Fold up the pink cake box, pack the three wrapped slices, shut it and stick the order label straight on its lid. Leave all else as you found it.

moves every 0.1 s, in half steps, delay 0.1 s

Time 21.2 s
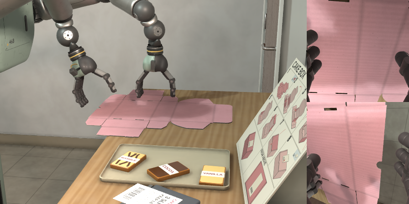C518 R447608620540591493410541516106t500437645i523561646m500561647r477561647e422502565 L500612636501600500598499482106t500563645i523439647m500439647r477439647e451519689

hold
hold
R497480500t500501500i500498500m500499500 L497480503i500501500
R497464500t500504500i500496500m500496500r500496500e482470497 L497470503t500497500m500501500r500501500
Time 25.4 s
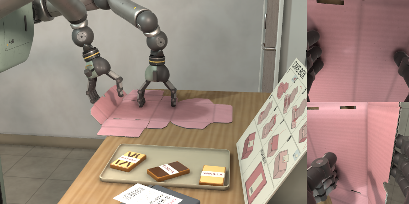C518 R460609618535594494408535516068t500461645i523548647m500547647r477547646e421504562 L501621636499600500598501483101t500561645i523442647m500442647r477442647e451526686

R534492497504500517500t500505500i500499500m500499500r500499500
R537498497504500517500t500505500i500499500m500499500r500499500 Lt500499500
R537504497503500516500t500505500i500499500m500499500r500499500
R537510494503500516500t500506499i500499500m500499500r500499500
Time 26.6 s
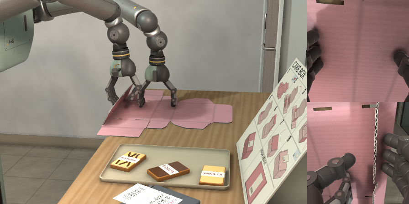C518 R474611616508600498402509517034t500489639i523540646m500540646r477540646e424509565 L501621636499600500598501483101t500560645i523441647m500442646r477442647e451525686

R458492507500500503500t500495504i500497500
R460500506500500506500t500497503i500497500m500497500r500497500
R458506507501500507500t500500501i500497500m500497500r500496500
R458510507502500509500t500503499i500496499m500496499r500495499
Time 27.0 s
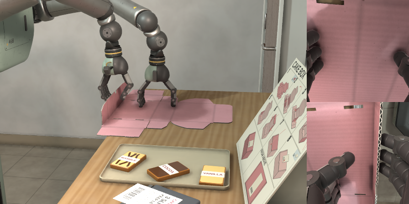C518 R466610617507600499402507517031t500486643i523536647m500535647r477535646e423507563 L501621636499600499598501483101t500560645i523441646m500442646r477442647e451525686

R460512506502500509500t500505498i500496499m500495499r500495499 Lt500497501
R463510506501500507500i500496499r500496499
R476506505t500504499i500496500m500496500r500496500
Rt500504499i500496500m500496500r500497500 Lm500501501
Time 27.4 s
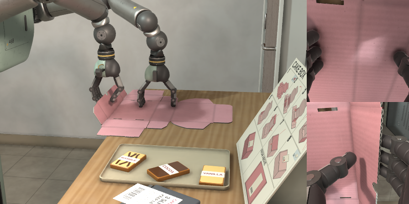C518 R457612619501600500401501517023t500490642i523531646m500531646r477530646e423509561 L501621636499600499598501483101t500560645i523441646m500442646r477442647e451525687

Rt500492503i500499501m500499501r500499501
Rt500493504i500497501m500497501r500497501
Rt500497503i500496501m500496501r500497501 Li500502501
Rt500502501i500495500m500495500r500496500 Li500501500
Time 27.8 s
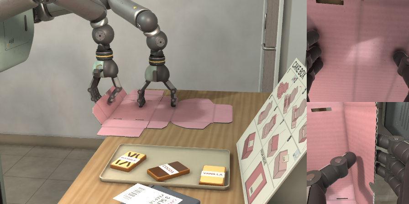C518 R456612619501600500401501517023t500487644i523529646m500528647r477527646e423509561 L502621636499600499598501483101t500560645i523442646m500441647r477441647e451525687

Rt500504500i500495500m500495500r500495500 Lr500503500
Rt500505500i500495500m500494500r500495500
Rt500504500i500495500m500495500r500495500
Rt500504500i500495500m500494500r500495500 Lm500502501r500503501
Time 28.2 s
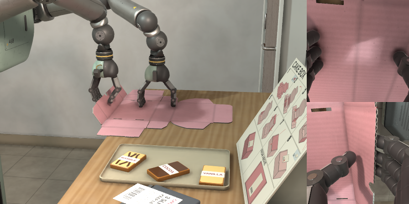C518 R456612619500600500401500517015t500489645i523523647m500522647r477522647e423509561 L501621636499600500598501483101t500560645i523442646m500441647r477442646e451525686

Rt500504500i500494500m500494500r500495500 Lt500497500
Ri500494500m500497500r500495500 Li500500501
Ri500494500m500500499r500495500
Ri500499499r500495500
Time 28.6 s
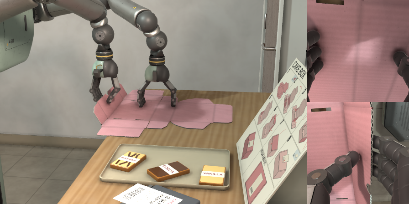C518 R456612619500600500401500517006t500494645i523517647m500517647r477517647e423509561 L501621636499600500598501483101t500560645i523442646m500442647r477442646e451525686

Ri500500499r500494499 Lt500498500
Rt500503499i500496499m500498500r500498499 Li500499500
Rt500511495i500492498m500493499r500494498
Rt500518490i500488496m500489497r500490496 Lr500503501
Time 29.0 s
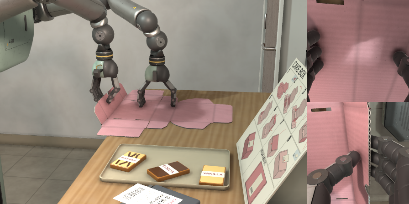C518 R456612619500600500401500517005t500495645i523516646m500517646r477514647e423509561 L501621636499600500598501482100t500559645i523442647m500442647r477442647e451525686

Rt500518489i500488496m500490496r500489495
Rt500518490i500488496r500488496
Rt500517490r500489496 L496510501t500497501i500501500m500502500
Rm500492497 L496474501499498496500t500495501
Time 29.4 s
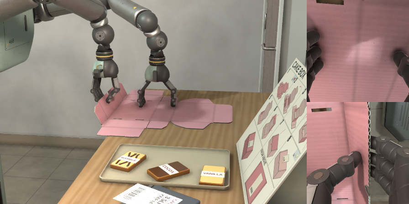C518 R456612619501600500401501517000t500497644i523513646m500513646r477512646e423509561 L501621636499600500598501482100t500559645i523442647m500442647r477442647e451525686

L497436505497496497500t500484501i500507501m500507501r500508501
L502434517494486502500t500472499i500515501m500514501r500514501
L505464530491476511500t500469497i500517501m500516501r500516500
L509488535488470516500t500510499i500497499m500498499r500497499
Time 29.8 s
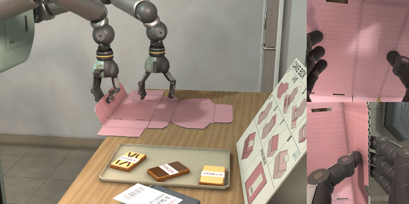C518 R456612619501600500401501517000t500497644i523513646m500513646r477512647e423509561 L502612637499600498599501487080t500546646i523449648m500449647r477450648e451520690

L513496539487468519500t500516500i500495499m500496499r500495499
L513498539487468519500t500516500i500497499m500498499r500497499e506514519
L509496537488468516500t500501499i500507499m500506499r500507499
R497498500 L509494537488468516500t500500499i500500499m500501500r500500499e505510527
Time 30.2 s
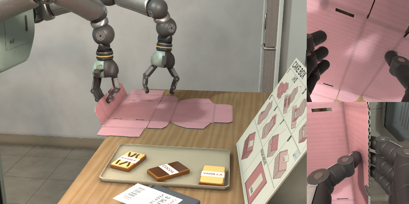C518 R456612619500600500401500517000t500497644i523513646m500513646r477512647e423509561 L504611645487598487598515510080t500549645i523451647m500451647r477451647e453522696

L509498537486468517500t500496500i500501500m500502500r500501500e504516520
L510498539487468519500t500496500i500503500m500503500r500503500e504518517
L509498537489468518500t500492500i500506500m500505500r500506500e506520522
L509496537488468516500t500501500i500501500m500501500r500501500
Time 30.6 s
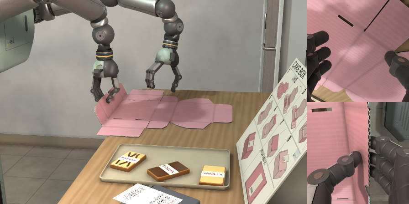C518 R456612619500600500401501517000t500497644i523513646m500513646r477512647e423509561 L507610653479594474590529531074t500546645i523454646m500455647r477455646e454524703

L506498537488470516500t500499500i500502500m500503500r500502500e504518529
L507498539488468516500t500497500i500505500m500505500r500505500e501520528
L507498539486468517500e501524526
Rt500516491i500488495r500489495 L507498539487468519500t500495500i500505500m500505500r500505500e503522524
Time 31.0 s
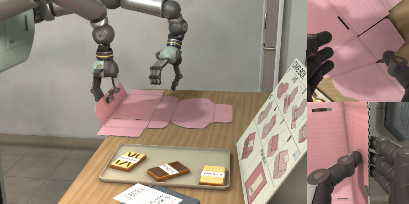C518 R456612619501600500401501517000t500497644i523513646m500513646r477512647e423509561 L510610661475588460576543548067t500544645i523458646m500459647r477459646e454528712

L507496536489468518500t500495500i500505500m500505500r500505500e498514531
L506498537488468516500t500495500i500505500m500505500r500505500
L506498537486468517500t500495500i500505500m500505500r500505500
L506498537486468517500t500495500i500505500m500505500r500505500
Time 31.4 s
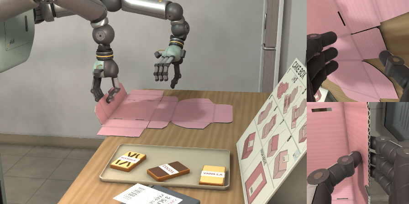C518 R456612619501600500401501517000t500497644i523513646m500513646r477512646e423509561 L512609669475581446556557560056t500538645i523465646m500465647r477465646e454531721

L506496534488468516500t500495500i500505500m500505500r500505500
L506498534489470518500t500495500i500505500m500505500r500505500e495520534
L505498536487468519500t500495500i500505500m500505500r500505500e490522538
L505498536486468517500t500495500i500505500m500505500r500505500e489528539
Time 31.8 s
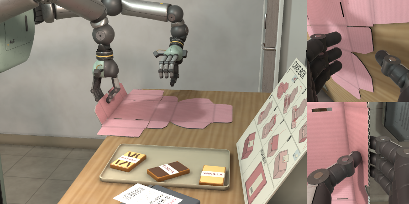C518 R456612619500600500401501517000t500497644i523513646m500513646r477512646e423509561 L515609677480572433532569565045t500533645i523470647m500471647r477471647e452536730

R497494500 L505498533489470515500t500495500i500504500m500504500r500504500e489528533
R499470498 L501498520494482511500i500501500m500502500r500501500e495514515
R503444497 Lt500489497i500505499m500506499r500505499e502502499
R505432496 Lt500498500i500501500m500501500r500501500
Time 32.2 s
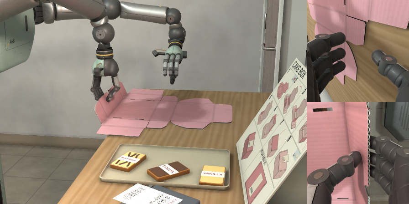C518 R457610620500600500401500517000t500497644i523513646m500513646r477512646e422507561 L517609684487564425511577563035t500528645i523475646m500475647r477475646e450541738

R505430496e481458506 Lt500496499i500502500m500502500r500502500
R503430497 Lt500502501i500499500m500498500r500499500
R504436499e481460511 Lr500499500
R502460499e488474511
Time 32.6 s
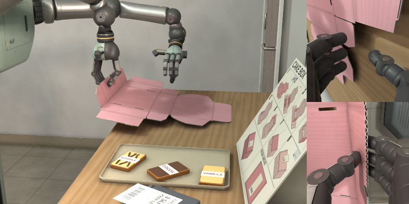C518 R458595619501600500401501517000t500497644i523513646m500513645r477512646e418498561 L517608684486564425511577563029t500524644i523477646m500478646r477477646e450541738

R499484498e498490507
Re503500503
hold
hold
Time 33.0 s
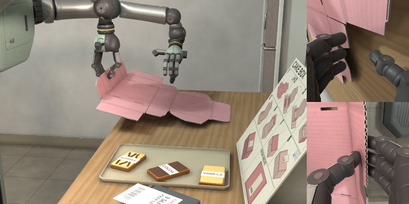C518 R459589619500600500401500517000t500497644i523513646m500513645r477512646e416495562 L517608684486564425511577563031t500525645i523476646m500476646r477476646e450540738

hold
L493496498
R497498497 L490496495
hold
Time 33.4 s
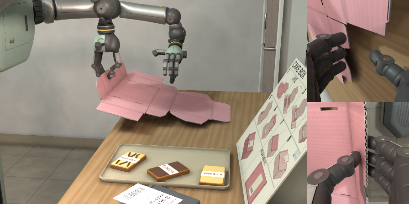C518 R459590619500600500401500517000t500497644i523513646m500513645r477512646e416495562 L516608684486564425511577563031t500525645i523476646m500476646r477476646e450540738

hold
R496498498 L495512467
L495524436
L491522431
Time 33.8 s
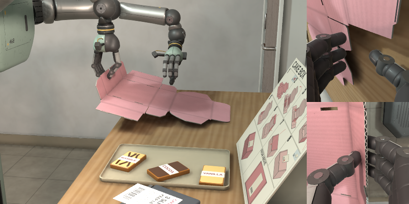C518 R459589619500600500401500517000t500497644i523513646m500513645r477512646e416495562 L516610679486564425511577563031t500525645i523476646m500476646r477476646e450542739

Ri500487495r500490497 L488512444
L488506450
L486506454
L489502469
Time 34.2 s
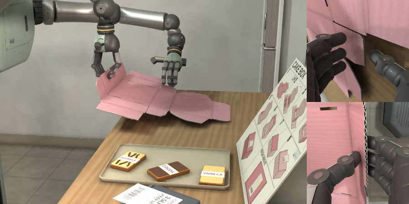C518 R459589619500600500401500517000t500497644i523512646m500513645r477512646e416495562 L515613667486564425511577563031t500525645i523476646m500476646r477476646e450546736

L495500488
hold
Lt500498500i500501500m500501500r500501500
Lt500495500i500504500m500504500r500504500
hold
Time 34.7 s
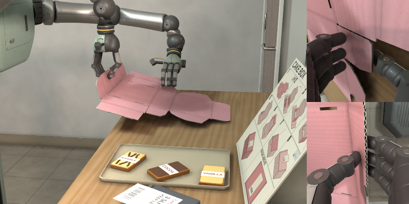C518 R459589619500600500401500517000t500497644i523512646m500513645r477512647e416495562 L514614664487564425511577563031t500525645i523476646m500476646r477476646e450548736

Lt500495500i500504500m500504500r500504500
Lt500495500i500504500m500504500r500504500
Lt500495500i500504500m500504500r500504500
Lt500495500i500504500m500504500r500504500
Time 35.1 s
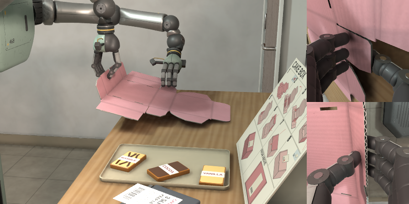C518 R459590619500600500401500517000t500497644i523512646m500513645r477512647e416495562 L514614664487564424511577563021t500519645i523481646m500481646r477481646e450548736

Lt500501500i500499500m500504500r500504500
Lm500504500r500504500
Lt500502500m500504500r500504500
Lm500504500r500504500
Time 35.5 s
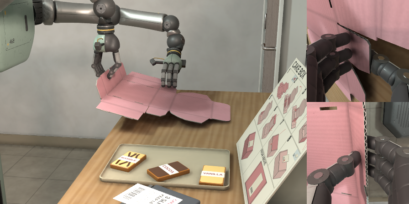C518 R459590619500600500401500517000t500497644i523512646m500513645r477512647e416495562 L514614664487564424511577563015t500518645i523481646m500485646r477486646e450548736

Lm500504500r500504500
Lm500505500r500504500
Lm500499500r500504500
Lm500499500r500504500
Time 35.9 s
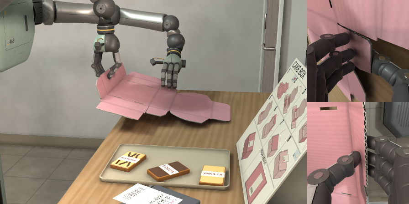C518 R459590619500600500401500517000t500497644i523512646m500513645r477512647e416495562 L514614664487564424511577563013t500519645i523481646m500489647r477490646e450548736

Lr500504500
Lt500491497i500504499m500506498r500503499
Lt500482492i500509497m500511496r500507496
Lt500476488i500513496m500515494r500510494
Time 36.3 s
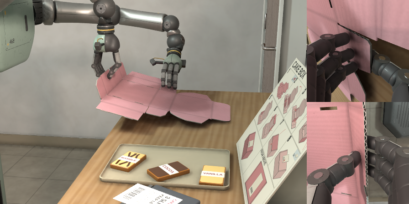C518 R459590619500600500401500517000t500497644i523512646m500513645r477512647e416495562 L514614664487564424511577563012t500518645i523481646m500488647r477495646e450548736

Lt500481490m500515493
Lt500484492i500510497m500516493r500510495
Lt500485493
hold
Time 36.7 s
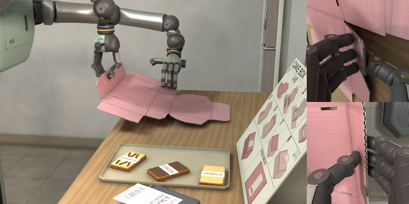C518 R459590619501600500401501517000t500497644i523512646m500513645r477512647e416495562 L514614664486564424511577563001t500510642i523486645m500491646r477497644e450548736

hold
R495520497 L495500497503502497500
R493542498 L496502493506504498500
R492550499 L495502488509506498500
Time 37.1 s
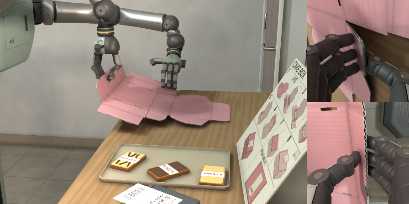C518 R458593619500600500401500517000t500497644i523512646m500513645r477512647e416496562 L514614664486565425512576564000t500510642i523487645m500492646r477498644e450548736

R492550499 L495502488507506499500
R492550499 L494502487506506498500
R493548501 L494500490506506498500t500484493m500514494r500511496
R493550501 L494500490507506499500
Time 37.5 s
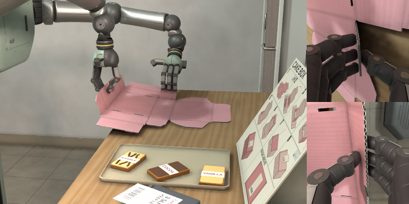C518 R457604619500600500401500517000t500497644i523512646m500513645r477512647e420502561 L514615662484568429516573567000t500510642i523490644m500494646r477497644e452546731

R493546501t500512494i500491496m500495499r500492497 L494502490507506499500
R494528500t500504498i500497499m500498500r500497499e508514506 L495500491t500483492m500514493r500512494
R496508498t500499500i500499500m500500499r500501500
R496498498i500500499m500500499
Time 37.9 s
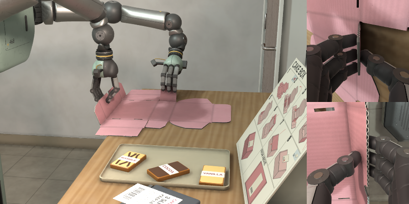C518 R456612619500600500401500517000t500496644i523513646m500513646r477513647e422507562 L514615660483571432519570569000t500510643i523491644m500495646r477497645e453544727

R494498500t500501500i500499500r500499500
Rt500501500r500499500
R494492500t500499500i500501500m500501500r500501500
R487476501t500494499i500504499m500505500r500505499
